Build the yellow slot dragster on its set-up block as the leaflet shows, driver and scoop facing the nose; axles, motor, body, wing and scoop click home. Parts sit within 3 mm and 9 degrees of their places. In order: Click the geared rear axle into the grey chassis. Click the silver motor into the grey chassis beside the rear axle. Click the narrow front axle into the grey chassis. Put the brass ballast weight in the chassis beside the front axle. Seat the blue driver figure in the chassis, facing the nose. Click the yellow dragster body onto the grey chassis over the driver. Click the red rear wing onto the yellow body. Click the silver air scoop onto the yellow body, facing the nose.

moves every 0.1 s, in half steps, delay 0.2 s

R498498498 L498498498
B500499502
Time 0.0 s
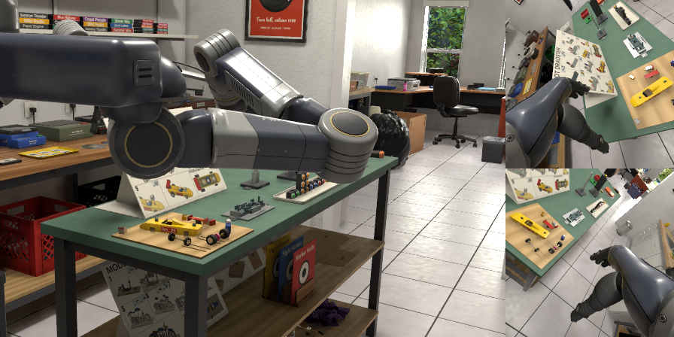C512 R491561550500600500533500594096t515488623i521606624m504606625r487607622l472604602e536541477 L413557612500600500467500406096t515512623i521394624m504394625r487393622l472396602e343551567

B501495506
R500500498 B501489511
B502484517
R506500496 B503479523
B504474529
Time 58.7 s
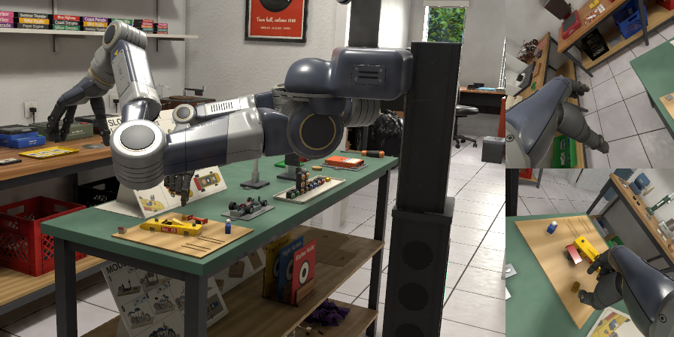C512 R458610641500600496499496400021t515522624i515572626m506543575r490540566l479539560e528544678 L412558565500600500594500466096t515512623i521394624m504394625r487393622l472396602e456551494

R502530500
R504514498
hold
R502498500
hold
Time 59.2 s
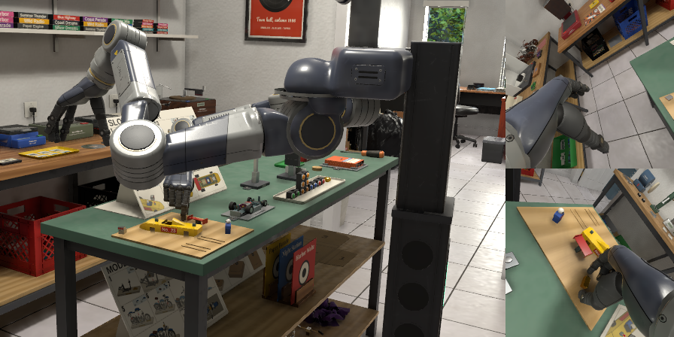C512 R458621641500600497500497400021t515522624i515572626m506543575r490540566l479539560e527549677 L412558565500600500594500466096t515512623i521394624m504394625r487393622l472396602e456551494

Rt500504500i500495500
Rt500505500i500494500
R502500500i500494500
R502502500t500504500i500494500
Rt500504500
hold
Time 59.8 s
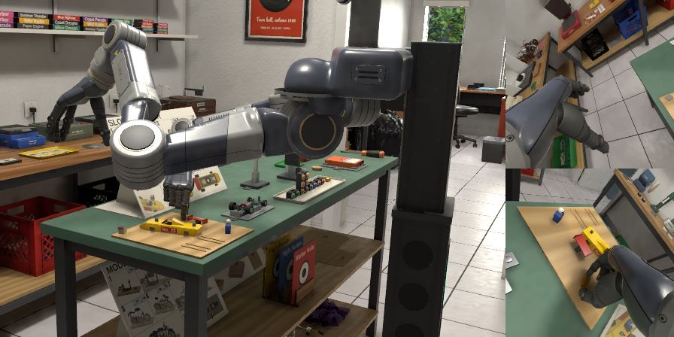C512 R458621642500600497500497400014t515526624i515567626m506543575r490540566l479539560e527549677 L412558565500600500594500466096t515512623i521394624m504394625r487393622l472396602e456551494

Ri500496499r500500499
Rt500506498i501491497m500500498r500500498l500501498
Rt501511497i502487496m500500497r500500497l500500497
R502496498t501510497i502489497m500500497r500500497
R502484498t501511497i502489497m500500497r500500497l501500497
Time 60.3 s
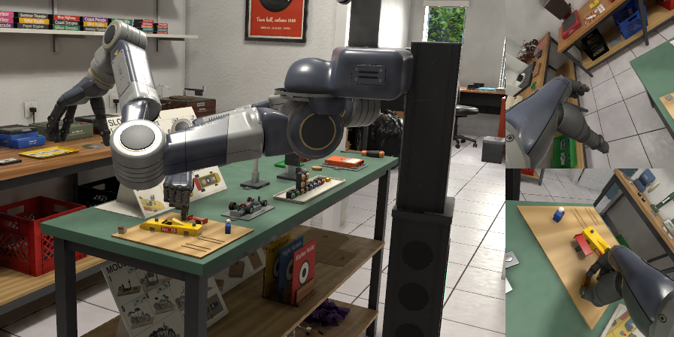C512 R458621642500600497500497400009t515528624i515562625m506543574r490540566l479539559e527549677 L412558565500600500594500466096t515512623i521394624m504394625r487393622l472396602e456551494

R506468501500498500500t501512497m500500497r500500497
R523454516502486498500t501511497m500500497r500500497l501501498
R545446528503472494500t501510498i501490497m500500497r500500497l500500498e506460505
R557460537505464492500t501509498i501491497m500500497l500500498e502464504
R564482543507460491500t501508498i501492497m500500497r500501497l500500498e506480503
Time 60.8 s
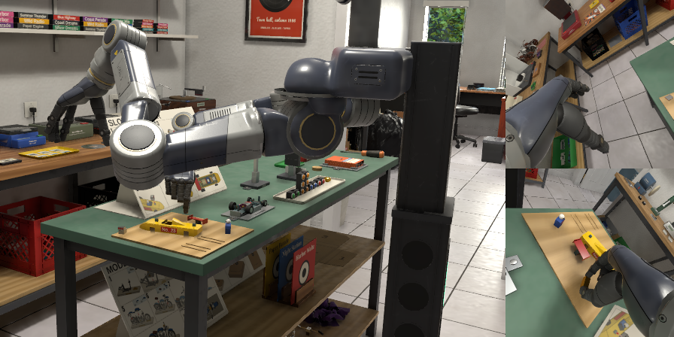C512 R460615643501600498505497400008t515529624i516561625m507544569r490540561l479539555e528546678 L412558565500600500594500466096t515512623i521394624m504394625r487393622l472396602e456551494

R566494547507458491500t501506498i501494498m500500497l500501498e506486503
R568500546507458491500m500500497e504486504
R568500544509458491500t501509498i501492498m500501498r499501499l500501499e510486505
R568498544511458493500t501512497i502490497l500501499e515484507
R570500544511456493500i502489497m500501499r500501499e517478507
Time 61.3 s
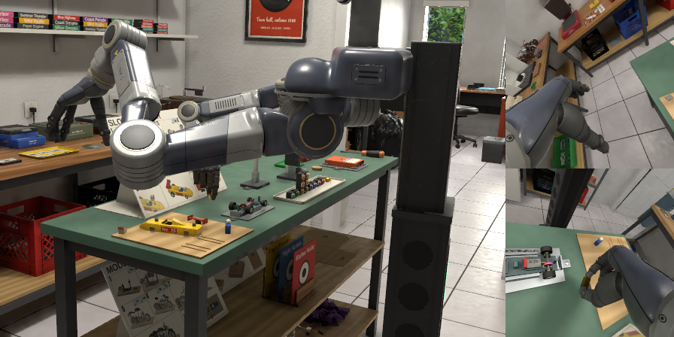C512 R477610656508600506541502409009t516528624i516561625m507544565r490541557l479540552e532539680 L412558565500600500594500466096t515512623i521394624m504394625r487393622l472396602e456551494

R570500544510458495500t501512497i502487496r500501499e523476508
R568500544510458495500e531478509
R566504545512458495500e529480508
R557512535510466497500t500511498i501489497r500501499e525486506
R544518526508474499500t500510498i501490497
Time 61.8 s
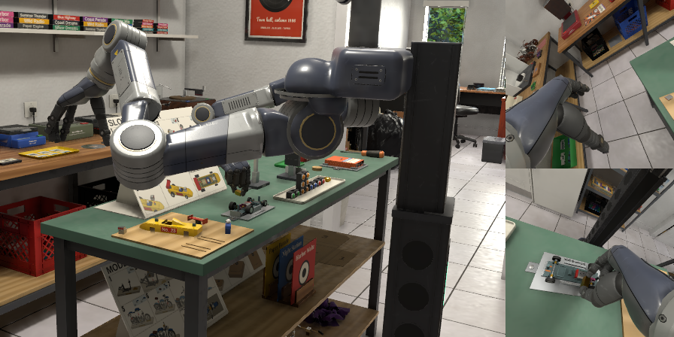C512 R496610669508598519575507434009t516529624i516561625m507545563r490542556l478541551e540532683 L412557565500600500594500466096t515512623i521394624m504394625r487393622l472396602e456551494

R523512514504486500500t501509498i501491498
R508502503t501507498i501493498
Rt501505499i501495499m500500501r500500501l500500501
Rt501503499i501496499m500499502r500499502l500500502
Rt500502499i500497499m500499504r500499503l501499503
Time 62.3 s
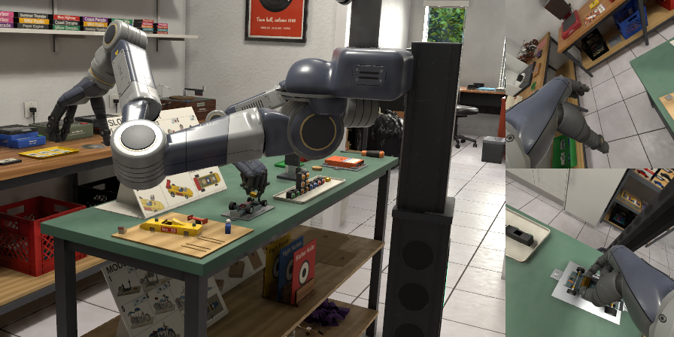C512 R505613676504597525587509451009t515529624i515562626m507545563r490543556l478541551e545530684 L412557565500600500594500466096t515512623i521394624m504394625r487393622l472396602e456551494

Ri500498499m500499504r500499504l501499503
R502506498t500502500m499500504r500499504l501499503
R502520496t501505499i501496499m499500503
R504524496t501509498i501491498m500500501r500500501
R504514498t501512497i502488497m500500498r500501498l500501498
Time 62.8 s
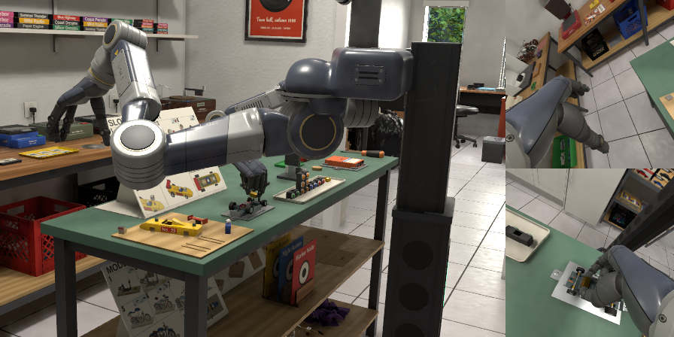C512 R505613676504597526586509451010t515528624i515562625m507544567r490541560l479540555e545531684 L412557565500600500594500466096t515512623i521394624m504394625r487393622l472396602e456551494

R504506498500500498500m500500497
R506502496498500496500t501510498i502490497m500500497r500500497
R504500496493500491500t501508499i501492498m500500497r499501497l500501498
R500500498490500483500t500506499i500494498m500501498
R496500498490500483500t500505499i500497499m500501500r499500500e463512489
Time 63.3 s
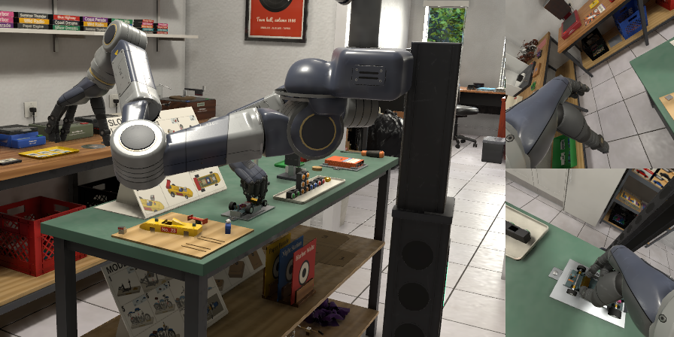C512 R506617675506597525587507450009t516529624i516561626m506544566r490542559l479541554e544534685 L412558565500600500594500466096t515512623i521394624m504394625r487393622l472396602e456551494

R496500496494500495500t500504499i500498499m500500502r500499502l501499502
R500498498491500507500m500499504r500499503
R504498502481500516500t500502499i500498499m500499504r500499503l501498503
R506498505471500519500m500500504r500499503l500499503
R507500507469500517500t499504499i500497499
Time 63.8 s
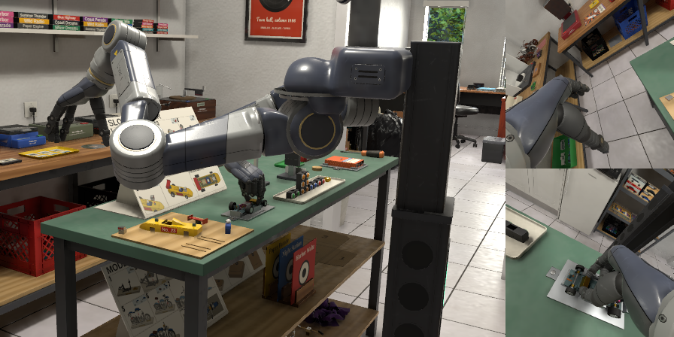C512 R505618675513598516587497450010t516528625i516562626m506544566r490542559l479541554e540536684 L412558565500600500594500466096t515512623i521394624m504394625r487393622l472396602e456551494

R505500508469500517500t500508498i501493498m500500501l500500501e535516507
R504502506471500517500t501513497i502489497m500500498r500501498l500501498e529514506
R504502504481500512500t501514496i502487496m500500497l501501498
R502502500496500502500m500500497r500500497l501501498
R502500498504500498500m500500497r500501497l500501498
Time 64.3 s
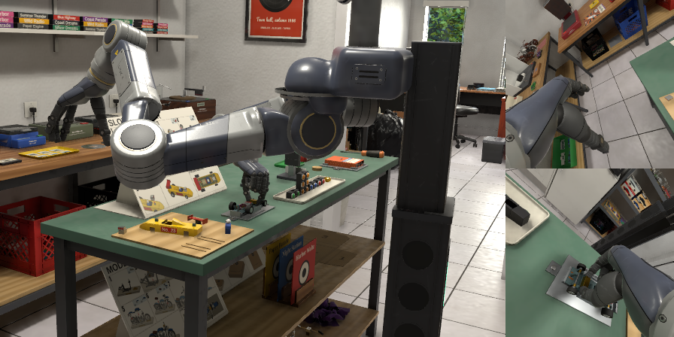C512 R506618676498600490587497451009t515529624i515562625m507544570r490541562l478540556e551539686 L412557565500600500594500466096t515512623i521394624m504394625r487393622l472396602e456551494

Rt501512497m500500497
R502500498m500500497r500501497l500500498
hold
Rt501511497i502489497m500501498r500501498l500501498
Rt501505499i501494499m500501500r500501500l500501500
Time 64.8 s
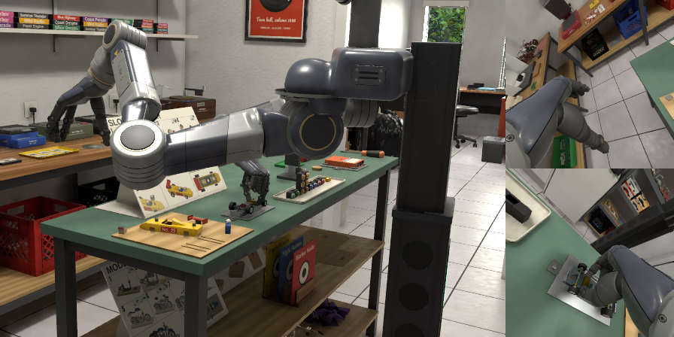C512 R506618676496599487587497451008t515530624i515561625m507544565r490542558l478541553e552540686 L412558565500600500594500466096t515512623i521394624m504394625r487393622l472396602e456551494

R502502498t500501500i500499500m500500501r500500501l500500501
Rt500498500i500501500
R502500498t500497500i500503500
R502492498t500496500i500504500
R502478498t500492500i500509500m500500502r500500502l500500502
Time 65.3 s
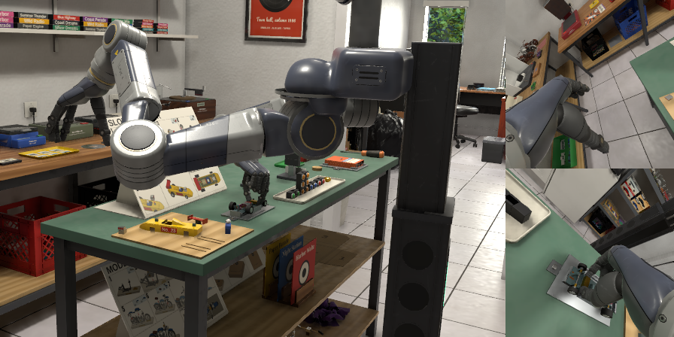C512 R506618676496599487587497451010t515529624i515562626m507544564r490542557l478542552e552540686 L412557565500600500594500466096t515512623i521394624m504394625r487393622l472396602e456551494

R502466498i500508500m500498504r500500503l501498503
R500456498t500497500m500499507r500500504l500499502e502476500
R502462498m499500506r500498506l501498503e498474498
Rm499501505r500498504l501498503e494488499
Rr500498503l501499503
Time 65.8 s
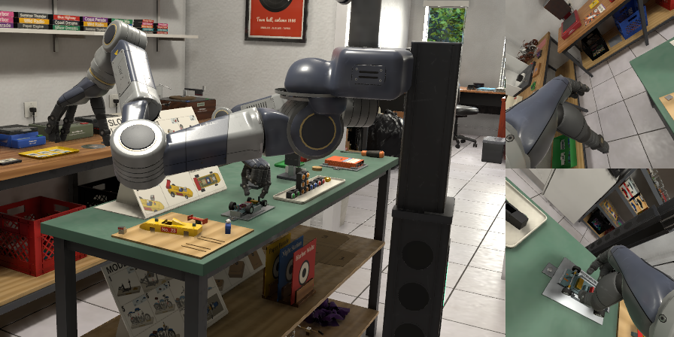C512 R506612676496599487587497451021t515521624i516572626m507543569r490542560l478540555e553536687 L412557565500600500594500466096t515512623i521394624m504394625r487393622l472396602e456551494

R500498500m500500502r500500502
Rl500500501
R496494476502512500500l500500501
R485488437504530498500
R478486412504544496500e498502500
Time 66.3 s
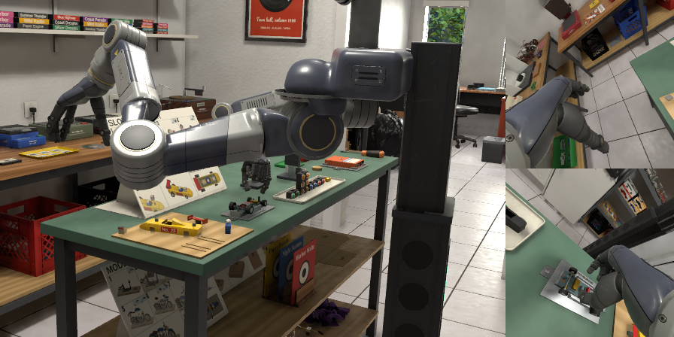C512 R506610676496599487587497451021t515522624i516573626m506543574r490540566l479539558e553535686 L412558565500600500594500466096t515512623i521394624m504394625r487393622l472396602e456551494

R476490402504548496500e500498500
R476492402504548496500e500500500
R476494402504550496500e498506500
R474496402502550496500e490506499
R474496402502548496500e490498499
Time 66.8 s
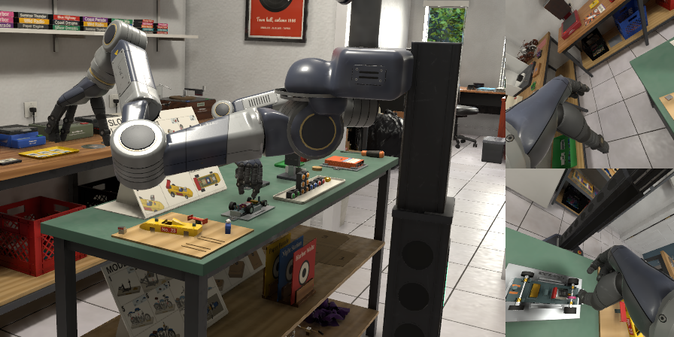C512 R500607654496600493562497422021t515522624i516573626m506543574r490540566l479539559e554535686 L412558565500600500594500466096t515512623i521394624m504394625r487393622l472396602e456551494

R474496402502548496500e484498497
R474496402500550496500e480496496
R476500412500546496500e478496496
R482508427500538496500e473500494
R488510451498526498500e480498496
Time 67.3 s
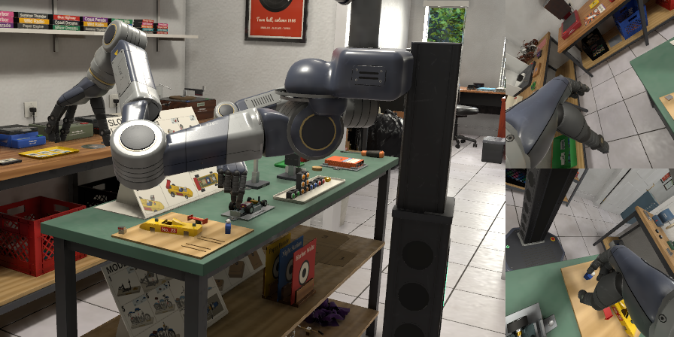C512 R492606627499600497520497402021t515522624i516573626m506543574r490540566l479539559e550534686 L412558565500600500594500466096t515512623i521394624m504394625r487393622l472396602e456551494

R496504478e492502499
hold
R502500500
hold
R500516500
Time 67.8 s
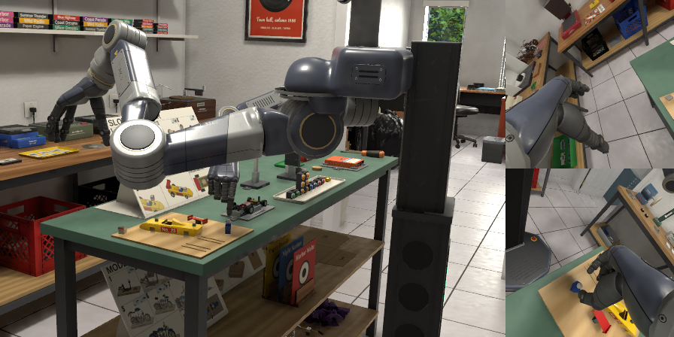C512 R489608616500600496500496400021t515522624i516573626m506543574r490540566l479539559e546533685 L412558565500600500594500466096t515512623i521394624m504394625r487393622l472396602e456551494

R498544500
R498552500500498500500
R500540500e486522497
R502522500
R502506498502500502500
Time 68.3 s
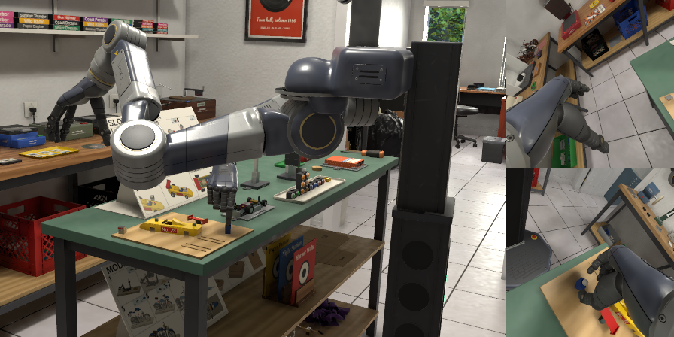C512 R489616616500600496501496400021t515522624i516573626m506543574r490540566l479539559e545539685 L412558565500600500594500466096t515512623i521394624m504394625r487393622l472396602e456551494

R502500498
hold
hold
Rt500508500i500495500
R502500500t500509500
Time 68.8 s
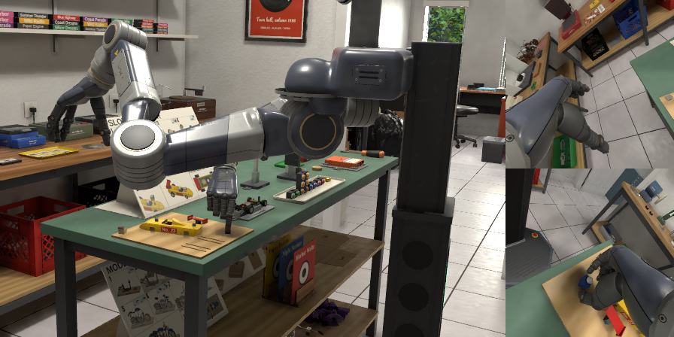C512 R489619616500600497501497400021t515522624i516573626m506543574r490540566l479539559e544539685 L412557565500600500594500466096t515512623i521394624m504394625r487393622l472396602e456551494

R502502500t500504500i500495500
Rt500503500i500494500
Rt500502500
Ri500496499
Rt501509498i501491497m500500498r500500498l500501498
